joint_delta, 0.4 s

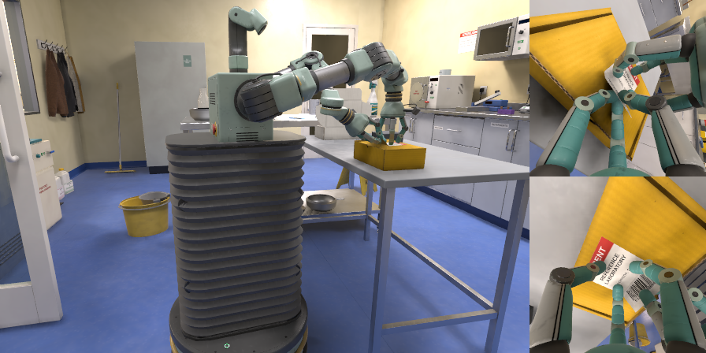R joints 110 3 -119 56 -88 93 22, 619 -34 892, 4 0 -100, -99 10 -4, 39, tips 0 -28 146, 23 14 146, -24 14 147. L joints 114 3 -122 116 -164 92 98, 562 -30 897, 83 -6 -55, 55 -4 83, 0, tips 0 9 146, 6 -3 146, -5 -3 146. Torso joints 228. Base. Camera -194 -1102 1071, 26 93 -25, 96 -27 -1

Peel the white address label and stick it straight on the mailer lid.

R496500499501498496503501t500500500i500500500m498500500 L499501501499501499498500t500491495i488507492m512507492 B500500500
